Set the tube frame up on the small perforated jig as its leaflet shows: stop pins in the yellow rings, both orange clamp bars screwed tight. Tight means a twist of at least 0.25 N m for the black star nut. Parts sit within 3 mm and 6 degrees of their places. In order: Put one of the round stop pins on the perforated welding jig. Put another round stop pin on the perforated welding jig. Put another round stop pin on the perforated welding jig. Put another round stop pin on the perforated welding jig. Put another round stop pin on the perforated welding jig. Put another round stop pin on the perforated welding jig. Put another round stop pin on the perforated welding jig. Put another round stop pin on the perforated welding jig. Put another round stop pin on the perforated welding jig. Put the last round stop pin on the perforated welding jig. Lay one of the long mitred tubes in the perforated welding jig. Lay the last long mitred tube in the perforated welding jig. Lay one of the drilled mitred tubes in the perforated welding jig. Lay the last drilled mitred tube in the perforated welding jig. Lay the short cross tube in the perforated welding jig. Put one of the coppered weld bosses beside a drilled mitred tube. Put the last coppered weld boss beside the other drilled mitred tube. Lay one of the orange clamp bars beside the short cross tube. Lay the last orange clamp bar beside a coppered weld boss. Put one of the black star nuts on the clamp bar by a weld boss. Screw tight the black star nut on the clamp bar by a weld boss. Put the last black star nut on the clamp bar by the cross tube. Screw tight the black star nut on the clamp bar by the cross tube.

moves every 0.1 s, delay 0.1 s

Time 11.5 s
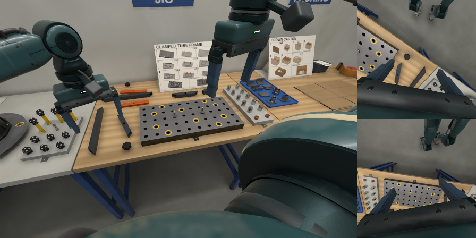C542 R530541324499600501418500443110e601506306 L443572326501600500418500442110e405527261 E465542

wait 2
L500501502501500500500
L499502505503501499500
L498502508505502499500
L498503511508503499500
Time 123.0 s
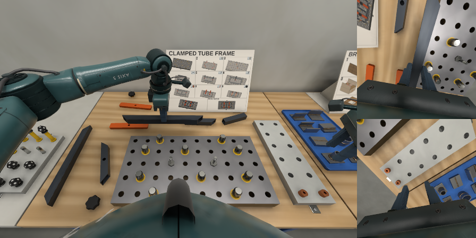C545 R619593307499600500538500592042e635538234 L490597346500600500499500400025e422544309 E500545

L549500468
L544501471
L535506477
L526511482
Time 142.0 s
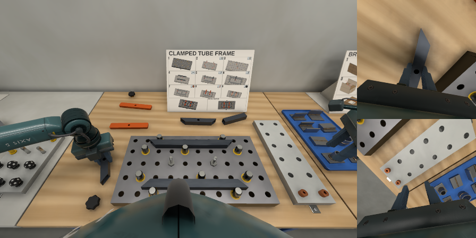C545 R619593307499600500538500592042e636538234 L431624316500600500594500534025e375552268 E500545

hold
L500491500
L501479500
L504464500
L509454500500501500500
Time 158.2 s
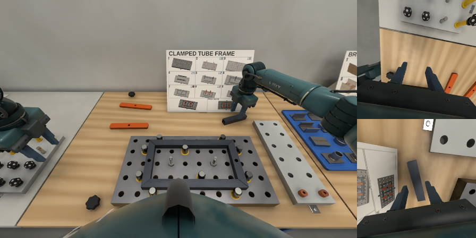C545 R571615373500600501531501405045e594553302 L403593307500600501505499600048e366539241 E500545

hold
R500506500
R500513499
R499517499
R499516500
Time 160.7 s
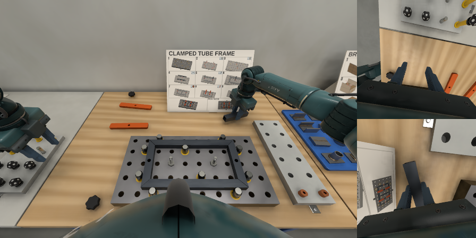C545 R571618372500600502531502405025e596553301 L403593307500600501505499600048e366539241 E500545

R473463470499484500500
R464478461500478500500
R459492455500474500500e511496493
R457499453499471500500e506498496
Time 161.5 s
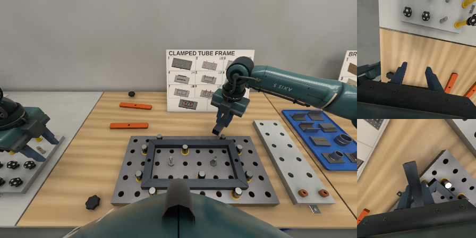C545 R542600341500600502583501444025e603547297 L403592307500600501505499600048e366539241 E500545

R457500453499471501500
R460500456500475500500
R464501460500480500500
R470504467499486500500
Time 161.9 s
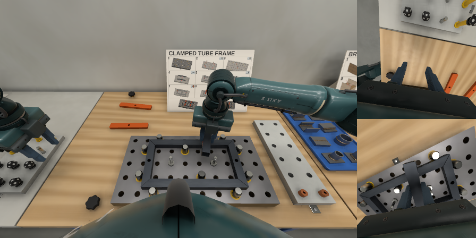C545 R524600322500600502598501482025e596548301 L403592307500600501505499600048e366539241 E500545

R476506474499490501500
R486509485
R494511494
R499508499500500500500
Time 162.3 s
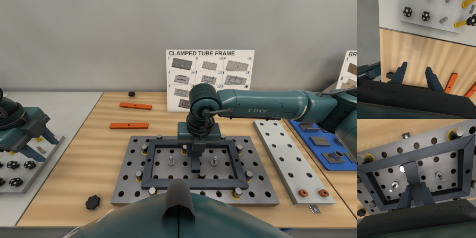C545 R514603311499600501600501497025e589551305 L403592307500600501505499600048e366539241 E500545

hold
hold
hold
hold
R500503499495499500500
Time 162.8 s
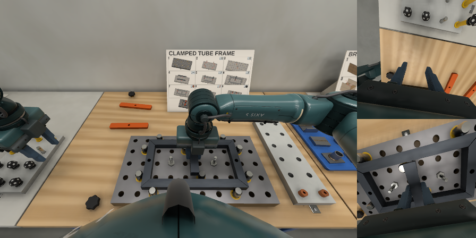C545 R514605311499600501600501497025e589552305 L403592307500600501505499600048e366539241 E500545

R499507498491499500500
R499509498493500500500
R500507499
R500505500
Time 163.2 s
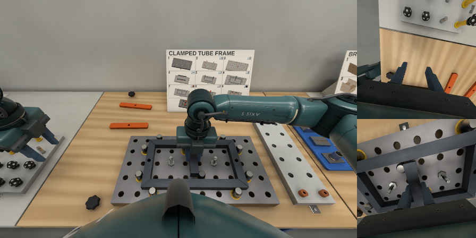C545 R513608310499600492600501498025e588554304 L403592307500600501505499600048e366539241 E500545

R500503501
R500502502
R500502503
R500503502502500500500
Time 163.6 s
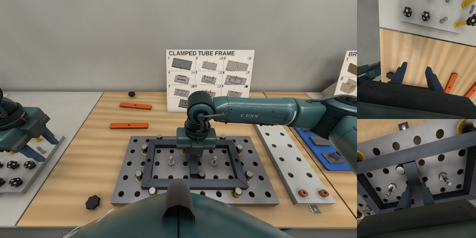C545 R514609311499600492600501498025e588555304 L403592307500600501505499600048e366539241 E500545

R500505501504500500500
R500507500505500500500
R500509500505500500500
R500510499504500500500
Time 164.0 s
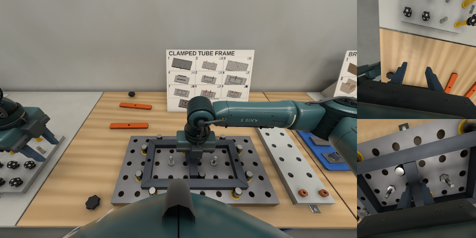C545 R513612311499600498600501498025e588555304 L403592307500600501505499600048e366539241 E500545

R500510499e500500500
R500507499
hold
hold
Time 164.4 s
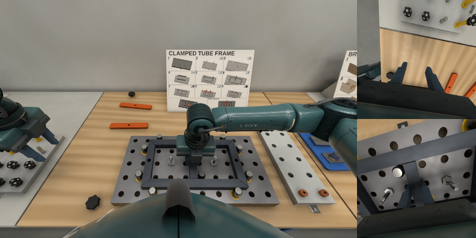C545 R514615311500600501600501498025e588556304 L403592307500600501505499600048e366539241 E500545

R500501500500500500521
hold
hold
hold
hold
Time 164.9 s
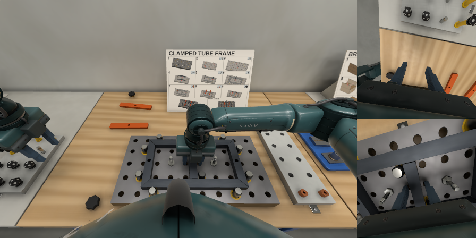C545 R514615311500600501600500498046e588556304 L403592307500600501505499600048e366539241 E500545

hold
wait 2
R500491500
R502481499
R514472497501498500500
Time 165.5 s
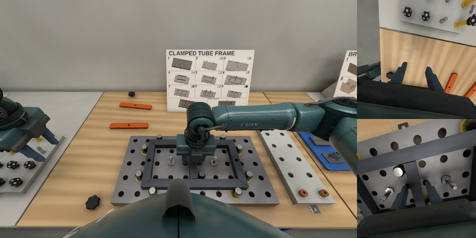C545 R514613311499600501600501498046e588555304 L403592307500600501505499600048e366539241 E500545

R530470493500495500492
R546479490500492500500
R556491487500490500500
R561498485500488499500
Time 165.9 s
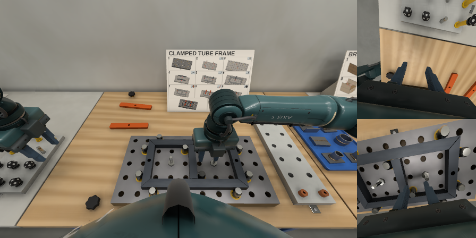C545 R528603307499600501600501507038e600549299 L403592307500600501505499600048e366539241 E500545

R561500485500486499500
R562501485499484499500
R561500485499484500500
R561500485500483500500
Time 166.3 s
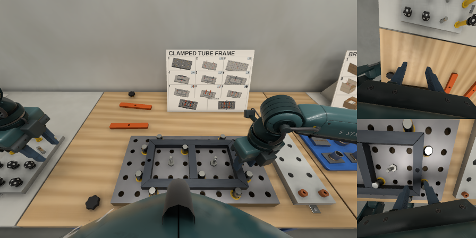C545 R554603301499600501596501528038e622546277 L403592307500600501505499600048e366539241 E500545

R561500485500483499500
R561501485500484499500
R561500485500484499500
R561500485500485499500
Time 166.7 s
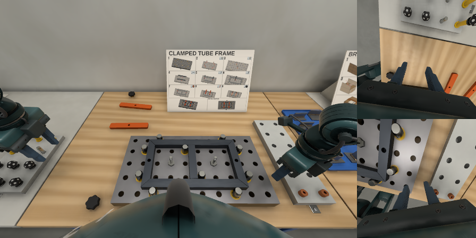C545 R580603294499600501587500549038e635541246 L403592307500600501505499600048e366539241 E500545

R561501486500486499500e498490443
R557503487499488500500
R550507489500490500500
R537515491500493499500
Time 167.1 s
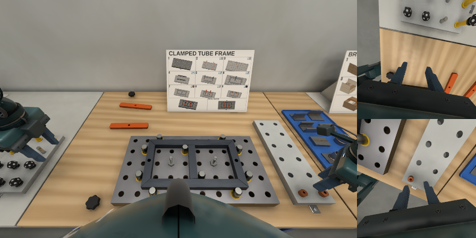C545 R606603288499600501576501565038e634537221 L403592307500600501505499600048e366539241 E500545

R524521494500496499500
R512520497
R503515499500499500500
R500508500
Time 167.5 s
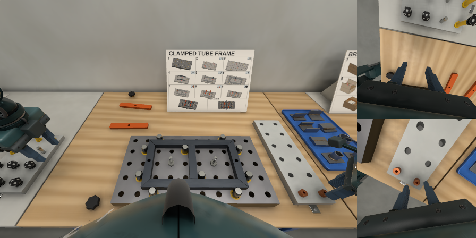C545 R615611286499600501573500569038e633535216 L403592307500600501505499600048e366539241 E500545

hold
hold
R499500500
hold
hold
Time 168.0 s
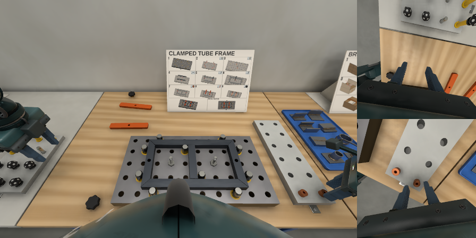C545 R614613285499600501572500569038e633535216 L403592307500600501505499600048e366539241 E500545

hold
R500508501
R500515501500500499500
R500516501
R500512500
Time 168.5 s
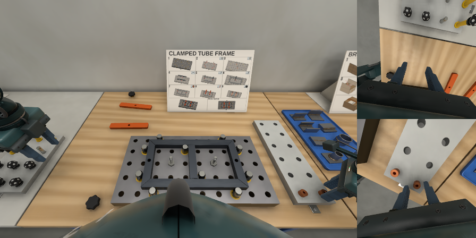C545 R614616286500600501572500569038e634535218 L403592307500600501505499600048e366539241 E500545

R500506500
hold
hold
R500500500500500500462
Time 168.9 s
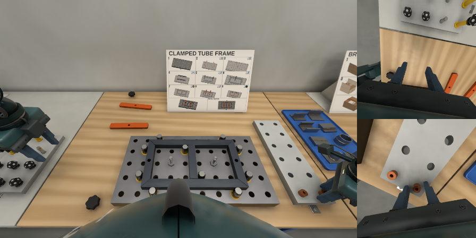C545 R614619286500600501572499569038e634535219 L403592307500600501505499600048e366539241 E500545

hold
hold
hold
hold
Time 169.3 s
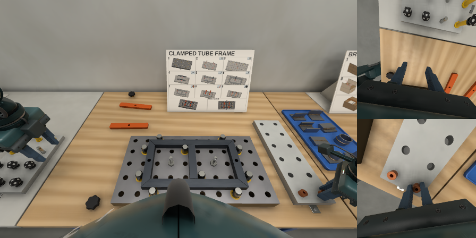C545 R614619286500600501572499569019e634535219 L403592307500600501505499600048e366539241 E500545

hold
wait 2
R500492500
R500481500e498503493
R497467502
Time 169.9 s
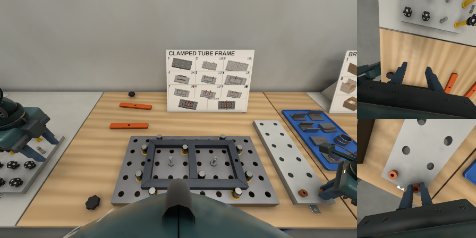C545 R614618286500600501572499569019e634535219 L403592307500600501505499600048e366539241 E500545

R491459504
R476461509
R460471515
R449484519
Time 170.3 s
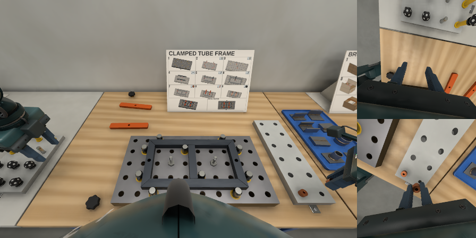C545 R607601289500600501572499569019e634536218 L403592307500600501505499600048e366539241 E500545

R445495521
R444500521
R445501521
R444500521e488509567
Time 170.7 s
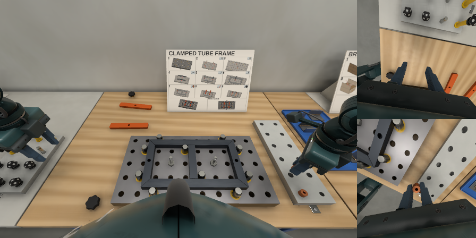C545 R584598298501600500572499569019e635540240 L403592307500600501505499600048e366539241 E500545

R444500521e482508566
R449501520e477507560
R455503517500500501500e477506549
R464506514
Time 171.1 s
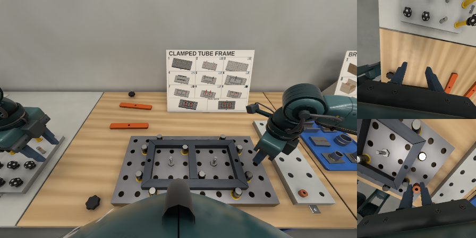C545 R561599307501600500572500569019e628544268 L403593307500600501505499600048e366539241 E500545

R473510510501500501500
R485513505
R495513502
R499508500
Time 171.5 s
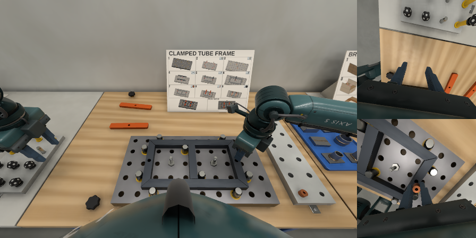C545 R552603310500600501572500569019e620546280 L403593307500600501505499600048e366539241 E500545

hold
hold
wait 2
R500502501499500500500
R499504501
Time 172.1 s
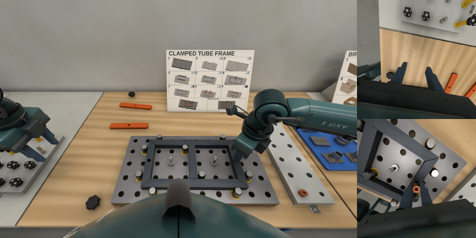C545 R551605310500600501572500569019e620547280 L403592307500600501505499600048e366539241 E500545

R499505501
R500505500
R500506500
R500507499
